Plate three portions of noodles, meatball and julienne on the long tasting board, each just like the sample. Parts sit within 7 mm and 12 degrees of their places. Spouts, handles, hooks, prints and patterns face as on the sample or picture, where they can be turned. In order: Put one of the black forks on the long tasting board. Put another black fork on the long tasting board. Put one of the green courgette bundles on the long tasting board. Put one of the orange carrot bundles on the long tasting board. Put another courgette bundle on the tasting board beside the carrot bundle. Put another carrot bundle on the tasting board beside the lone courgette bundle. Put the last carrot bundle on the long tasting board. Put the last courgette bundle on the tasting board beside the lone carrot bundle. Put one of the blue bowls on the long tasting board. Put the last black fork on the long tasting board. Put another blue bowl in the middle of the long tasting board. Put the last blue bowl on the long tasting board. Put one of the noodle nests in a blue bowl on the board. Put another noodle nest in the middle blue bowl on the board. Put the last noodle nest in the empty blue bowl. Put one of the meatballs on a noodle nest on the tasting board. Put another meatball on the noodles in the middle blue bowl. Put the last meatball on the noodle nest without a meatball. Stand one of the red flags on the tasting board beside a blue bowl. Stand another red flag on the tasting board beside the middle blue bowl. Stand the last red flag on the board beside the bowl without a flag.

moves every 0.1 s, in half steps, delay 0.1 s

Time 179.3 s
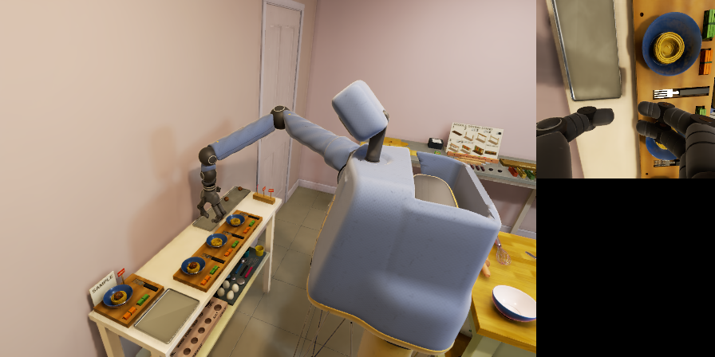C527 R436724575500600499582499442032t500472659i515527660m485527660e528600622

R514498624503540501500e555512532
R514498624502542499500e548512526
R514500624502542499500e541512521
R514502624503540501500e537512519
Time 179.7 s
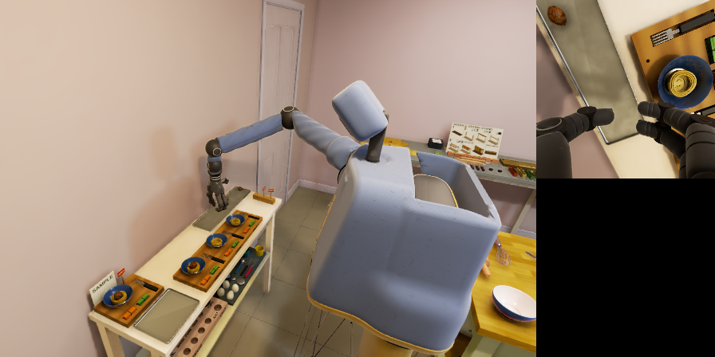C527 R439725602500600499560499420032t500472659i515527660m485527660e539602628

R512504625503540501500
R514506624502542499500
R514512620502540499500
R513516613503538501500
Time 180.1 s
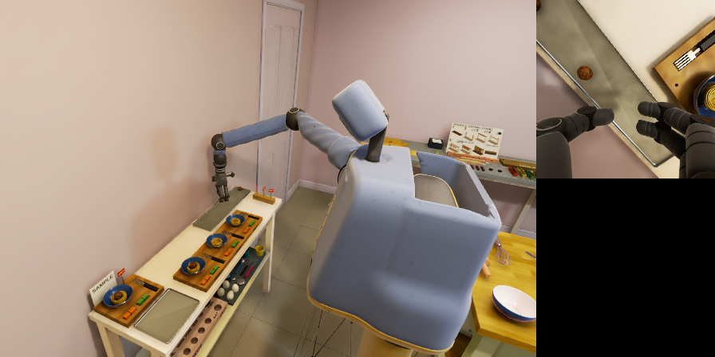C527 R442727630501600499533499406032t500472659i515527660m485527660e545605630

R510520592503530501500e501518502
R508526566503522501500
R503524535503512501500
R501520511
